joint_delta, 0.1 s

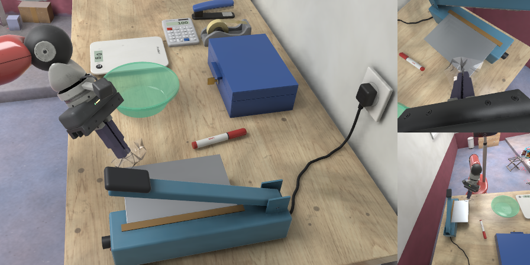R joints -5 14 -1 66 -23 75 -138, 617 -47 894, 42 -35 -83, -61 -79 2, 2. Torso joints 192. Camera 639 -589 1443, 17 70 -69, 98 -21 2

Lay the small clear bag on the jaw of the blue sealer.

R497539477454465520572499
